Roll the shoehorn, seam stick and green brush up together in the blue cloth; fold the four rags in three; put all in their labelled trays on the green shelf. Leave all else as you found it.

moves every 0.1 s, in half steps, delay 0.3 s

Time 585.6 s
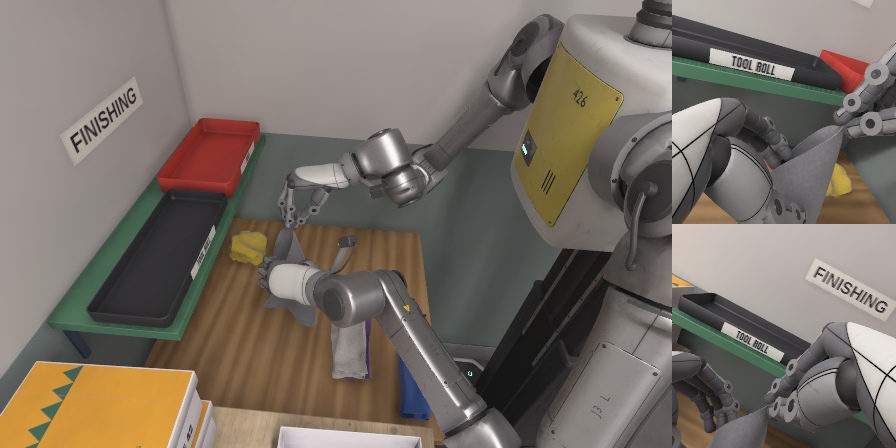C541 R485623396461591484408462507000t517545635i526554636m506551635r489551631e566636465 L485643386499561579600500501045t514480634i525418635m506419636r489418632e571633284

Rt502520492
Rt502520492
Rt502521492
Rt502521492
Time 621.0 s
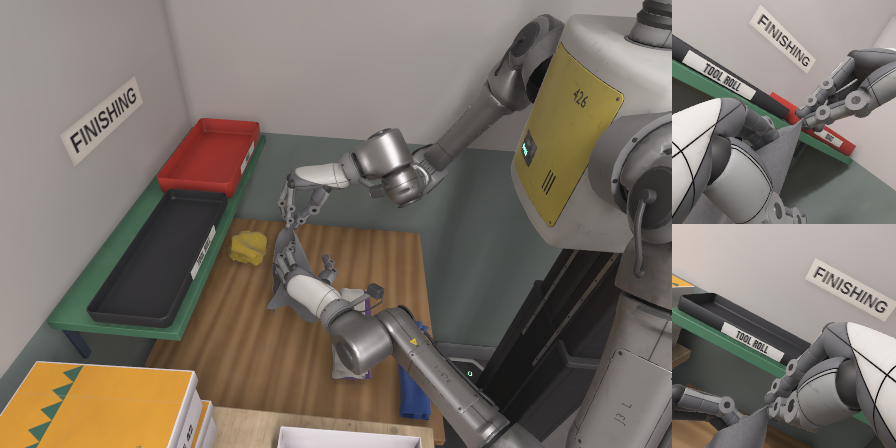C541 R485623396461591484408462507000t517545635i526554636m506551635r489551631e566636465 L495640391501523597596529493053t513483634i524414635m506415635r489414631e583635282

Rt502520492 L503514500486492492500t500494499i500504499m500502499r500506500
Rt502521492 L503516500486494492500t500499500i500502500m500502500r500501500
Rt502521492 L503516500486494492500t500497500i500502500m500502500r500502500
Rt502520492 L500514500487494490500t500492499i500505500m500503500r500503500
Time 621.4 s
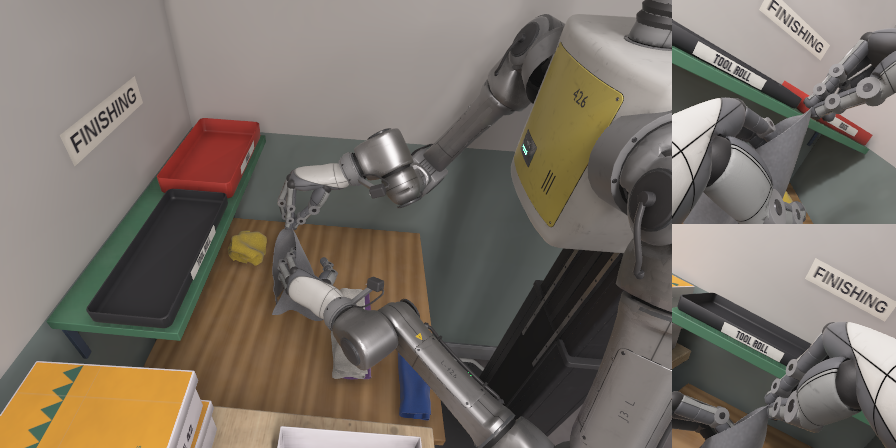C541 R485623396461591484408462507000t517545635i526554636m506551635r489551631e566636465 L494644391498531595598521495043t514479634i524419635m507419635r489421631e587637285

Rt502520492 L500516497487494490500t500499500i500502500m500502500r500501500
Rt502521492 L501518496489496491500t500499500i500501500m500501500r500501500
Rt502521492 L501522493492498494500t499503501r500498500e494496495
Rt502520492 L499522492492498494500
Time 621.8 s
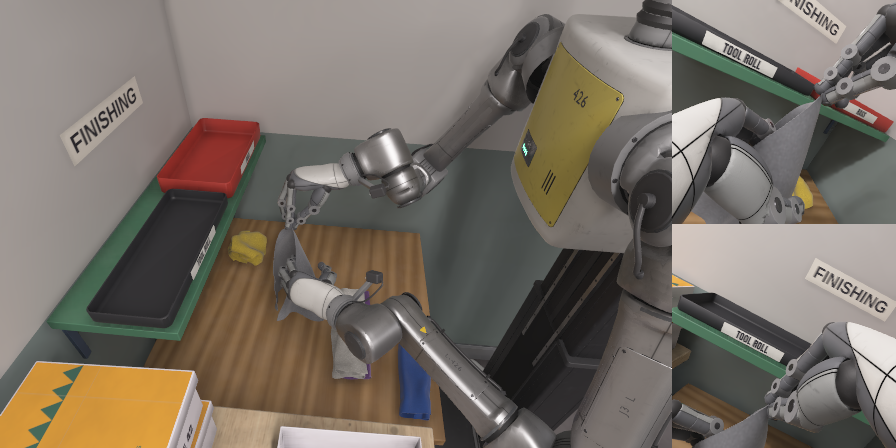C541 R485623396461591484408462507000t517545635i526554636m506551635r489551631e566636465 L494648390497540592599514498033t515472633i524424635m506423635r489425631e590639289

Rt502520492 L497522490492498491500
Rt502521492 L497520490492498491500
Rt502521492 L499518492492498494500
Rt502520492 L501516493492498494500
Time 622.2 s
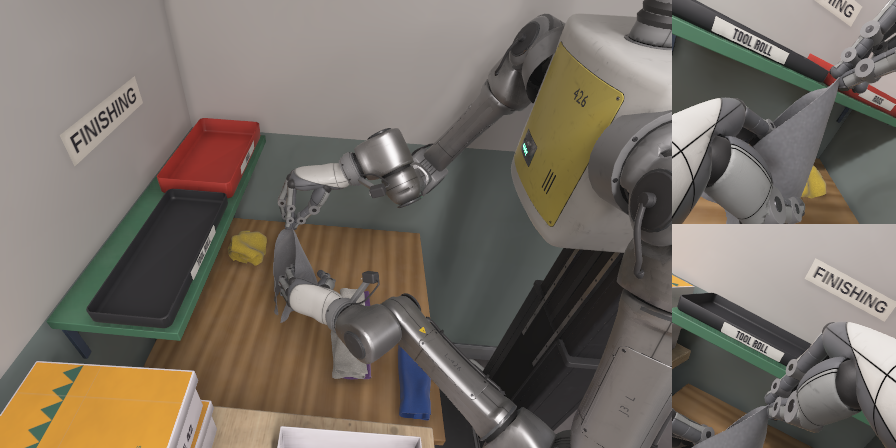C541 R485623396461591484408462507000t517545635i526554636m506551635r489551631e566636465 L494653388497546589600508499035t514475634i524424635m506423635r489423631e590639289

Rt502520492 L501512496492496494500
Rt502521492 L501506496492496494500
Rt502521492
Rt502520492 L502498501497500498500
